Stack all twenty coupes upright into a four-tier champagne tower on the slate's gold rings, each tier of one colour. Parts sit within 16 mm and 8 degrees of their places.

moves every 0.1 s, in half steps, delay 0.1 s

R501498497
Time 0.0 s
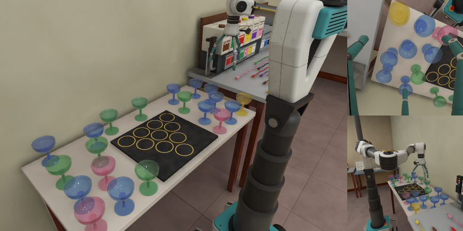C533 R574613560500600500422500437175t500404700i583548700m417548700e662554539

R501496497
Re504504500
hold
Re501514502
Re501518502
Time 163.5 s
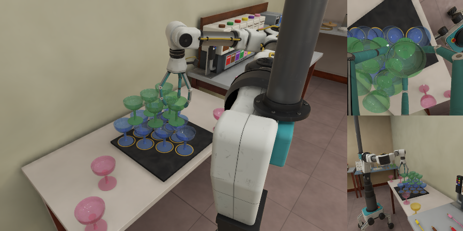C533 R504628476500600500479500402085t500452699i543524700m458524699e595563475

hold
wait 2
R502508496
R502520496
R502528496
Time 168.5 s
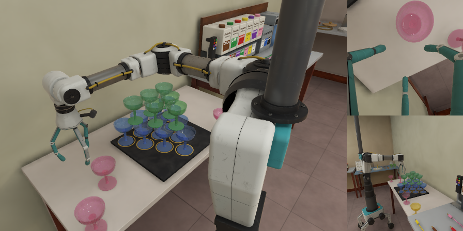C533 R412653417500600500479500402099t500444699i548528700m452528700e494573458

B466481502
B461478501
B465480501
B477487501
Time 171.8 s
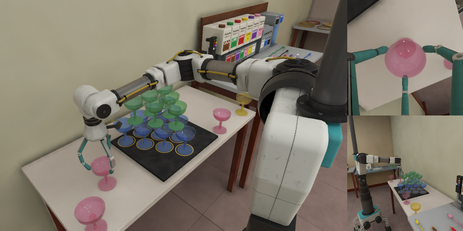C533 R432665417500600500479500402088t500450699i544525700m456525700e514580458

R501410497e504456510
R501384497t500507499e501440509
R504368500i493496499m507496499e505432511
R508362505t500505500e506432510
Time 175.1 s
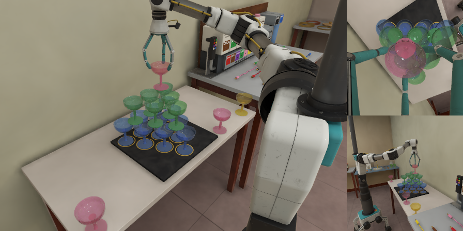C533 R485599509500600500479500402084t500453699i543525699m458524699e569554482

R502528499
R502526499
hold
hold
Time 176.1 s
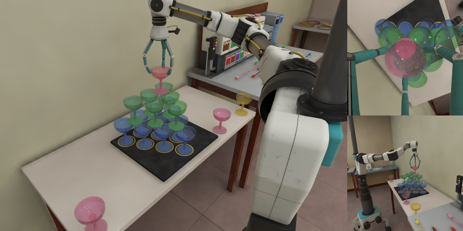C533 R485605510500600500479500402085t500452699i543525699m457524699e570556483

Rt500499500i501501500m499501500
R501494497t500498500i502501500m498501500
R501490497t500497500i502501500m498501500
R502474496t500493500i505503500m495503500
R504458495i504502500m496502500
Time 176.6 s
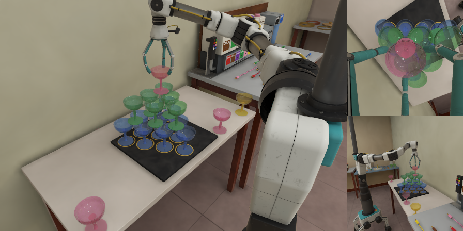C533 R485605510500600500479500402090t500449699i545526699m455526699e570556483

R515440493
R530434491
R556446488e543486501
R583470485
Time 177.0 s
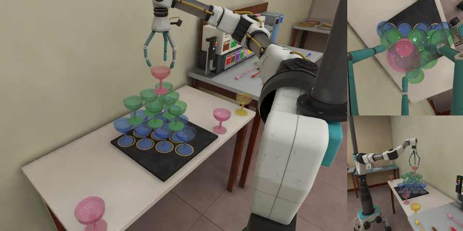C533 R488595509500600500479500402099t500444699i548528699m452527699e571554482

R606498485500502500500
R621522485
R626540489
R624552490
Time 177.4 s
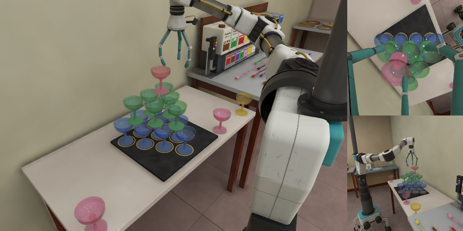C533 R506596507500600501478500402099t500444699i548528699m452527699e586555483

R623556493
R620558495
R620560499
R617564501
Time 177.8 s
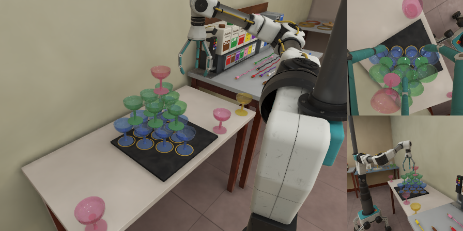C533 R527606507500600500478500402099t500444699i548528699m452527699e608560478

R615568505e605522452
R609576507e596524450
R600586508e584522449
R591594509e573514451
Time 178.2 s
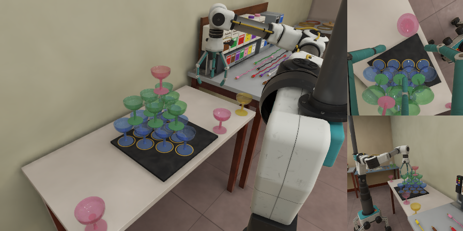C533 R545617508500600500478500402099t500444699i548528699m452527699e627564470

R577604510e560506457
R565612509e547506466
R548614505
R533610503
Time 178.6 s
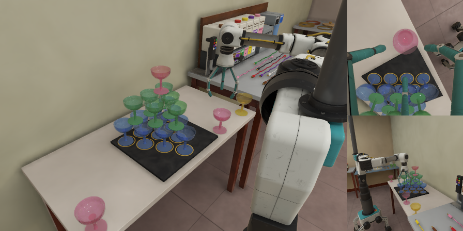C533 R560637510500600500479500402099t500444699i548528699m452527699e638566462

R519592500
R511570498
R503540498
hold
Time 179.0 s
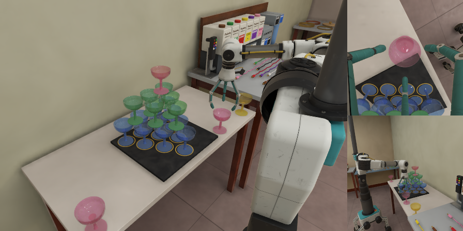C533 R564653510500600500479500402099t500444699i548528699m452527699e640566460

R501502497
hold
hold
R501506497t500495500i504503500m496503500
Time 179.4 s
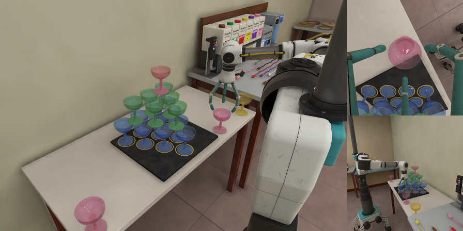C533 R564655510500600500478500402099t500444699i548528699m452527699e640566460

R501518497t500492500i507504500m493504500
R499532498m494504500
R499538498e494508506
R501538497e494508506
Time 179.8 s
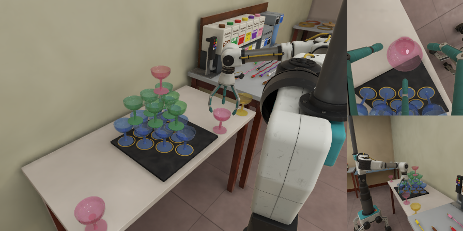C533 R564659510500600500478500402113t500437699i555531699m445531699e640565461

R501532497
R502520496
hold
hold
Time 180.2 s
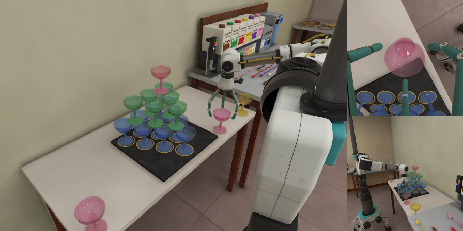C533 R564664510500600500478500402114t500436699i555532699m445532699e638566462

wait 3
R499496498
hold
hold
R499498498t500506500i495497500m505497500
R501500497t500512500i490494500m510494500
R501502497t500513500i489494500m511494500
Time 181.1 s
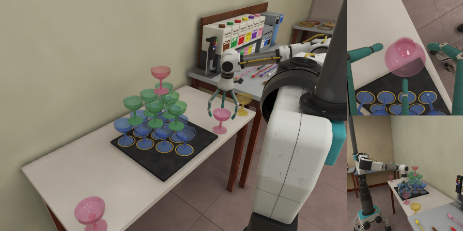C533 R563664511500600500478500402108t500440699i553530699m447530699e638566462

Rt500513500i489494500m511494500
Rt500503500i496498500m504498500
R501494497t500506500i493496500m507496500
R501474497
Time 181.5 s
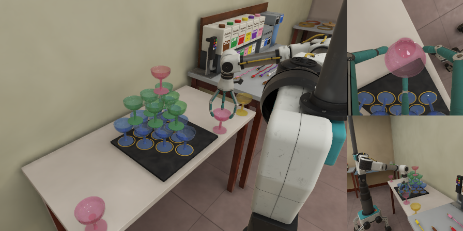C533 R564665511500600500478500402087t500451699i543525699m457525699e638566462

R501450497t500507499i492495499m507495499
R501416497
R501392497
R500372496m507496499e509506492
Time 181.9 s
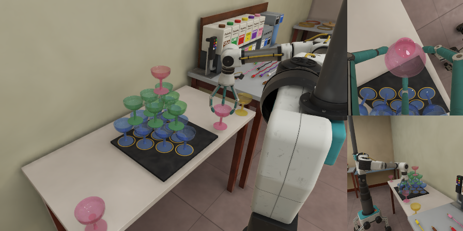C533 R564656511500600500478500402085t500452699i543525699m457525699e639566461

R498364497
R495362496
R488362493
R473366491
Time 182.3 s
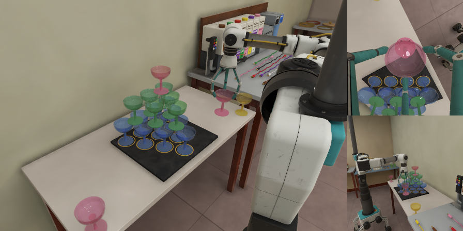C533 R563633511500600500478500402085t500452699i543525699m458525699e641566460

R456374487
R436386481e441494545
R419398473e429492548
R404416464e419488552
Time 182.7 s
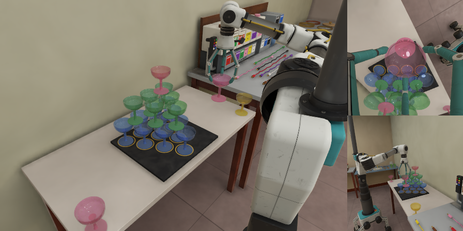C533 R555613509500600500478500402085t500452699i543525699m458525699e634565465

R394432456
R387452446
R387466434
R389478426
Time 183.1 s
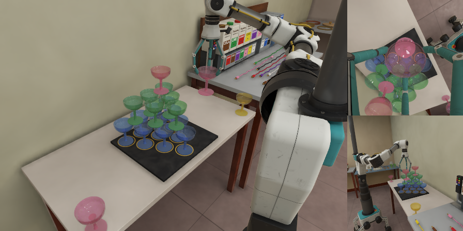C533 R536602502500600500478500402085t500452699i543525699m458525699e620562474

R392484419
R394486418
R394486418
R392486419e406480517
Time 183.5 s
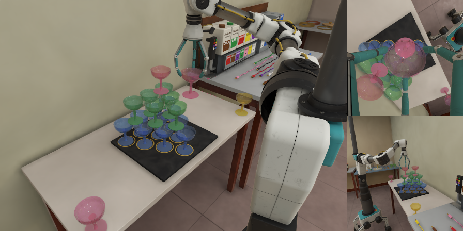C533 R517600489500600500478500402085t500452699i543525699m458525699e604559479

R389488426e401480516
R382486445e395480510
R377488467t500505500i493494499m508496499e387484505
R376490498e386484499
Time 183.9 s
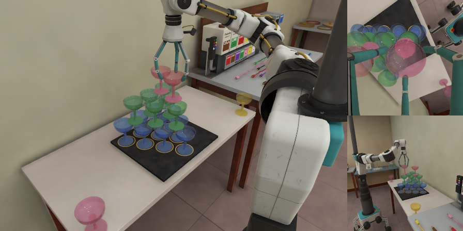C533 R497598477500600500478500402085t500452699i543525699m458525699e586556483

R380492527e390490494
R394496549e404494490
R409500562e419496488
R433504559
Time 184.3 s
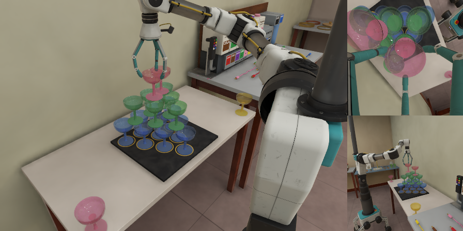C533 R477597483501600499478500402085t500451699i543524699m458525699e566553482

R453506549t500506500m506496500
R475504528
R489500512
hold
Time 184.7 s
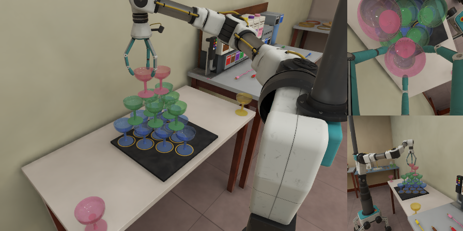C533 R469599490501600499478499402085t500451699i543524699m458525699e556553480

hold
hold
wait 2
R503496493
Ri492496499
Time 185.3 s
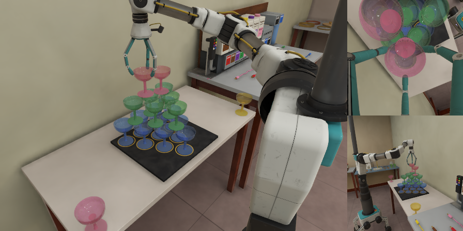C533 R468599491500600500478500402085t500451699i543524699m458525700e556553480

hold
hold
hold
R501508497
R501520497
